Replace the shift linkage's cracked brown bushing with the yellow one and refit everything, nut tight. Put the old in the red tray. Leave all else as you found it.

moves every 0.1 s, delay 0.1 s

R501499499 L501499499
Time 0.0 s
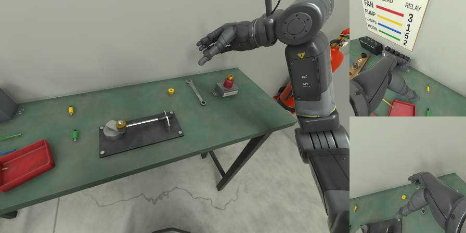C548 R521548356423564504509505599096t515488623i521606624m504606625r487607622l472604602e596578300 L392550303531565569590503457096t515512623i521394624m504394625r487393622l472396602e368577214 E489538

R501496499e504494498 L501496499
R501489498e511483495 L501490498e501494501
R501481497501500500500e514471491 L501482497501500500500e502488501
R502475497e514465489 L501476497e502481500
R502471498e510462490 L501471498e501474499
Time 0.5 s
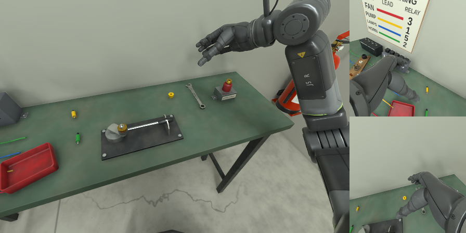C547 R521547357423564504509504600096t515488623i521606624m504606625r487607622l472604602e598576301 L392550305531565570590503457096t515512623i521394624m504394625r487393622l472396602e368579216 E489538

R501472499e507464491 L501471499e501473500
R500474500e506466492 L501473500e502475500
R500477500e505470492 L500477500e503479499
R501479500e504472492 L500479500e503481499
R501479499e503473493 L501478499e503481500
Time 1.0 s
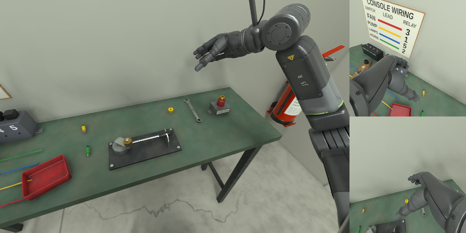C543 R519548365423564504509504600096t515488623i521606624m504606625r487607622l472604602e601572304 L390551312531565570590503457096t515512623i521394624m504394625r487393622l472396602e368580224 E489538

R501479500e503473493 L501478499e503481500
R501478500e503472494 L501477500e503480501
R501479500e503473494 L501479501e503481501
R501479500e503473495 L500479500e503482502
R500482500e502476495 L500482500e504485502
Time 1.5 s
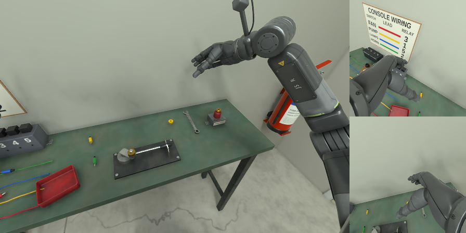C541 R518550371423564504509504600096t515488623i521606624m504606625r487607622l472604602e601571306 L389553318531565570590503457096t515512623i521394624m504394625r487393622l472396602e368583229 E489538

R500485500e503477494 L501486500e505488501
R500492500e504484495 L501491500e505494502
Re503493497 L501497500e504500502
R501500500499500500500 L501500500499500500500e501501502
R501498500
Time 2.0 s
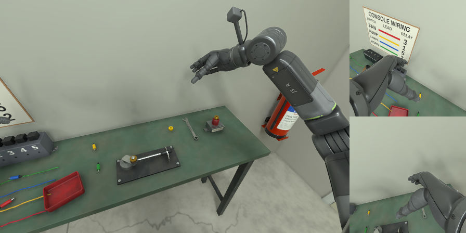C540 R518554373423564504509505600096t515488623i521606624m504606625r487607622l472604602e602569306 L389556321531565569590503457096t515512623i521394624m504394625r487393622l472396602e370586232 E489538

hold
hold
E503501
E518509
E539520
E551527
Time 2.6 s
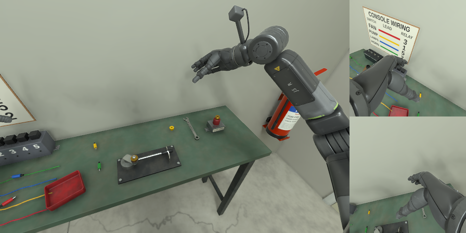C540 R520553373423564505510505599096t515488623i521606624m504606625r487607622l472604602e603569305 L390556323532566568590503456096t515512623i521394624m504394625r487393622l472396602e370586235 E490539

E544523
hold
hold
hold
hold
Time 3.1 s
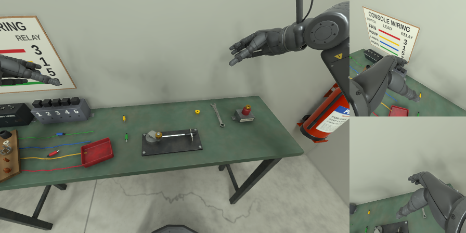C546 R548551368426564519529505596096t515488623i521606624m504606625r487607622l472604602e616567285 L411554343545565561579503439096t515512623i521394624m504394625r487393622l472396602e374583261 E502545

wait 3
Lm500503500
Li498500500m500520498r500513502l500503502
Li496500500m500547483r501546492l502524507
Li495500500m502556459r502561468l506556494
Lm502540454r502550450l507561465
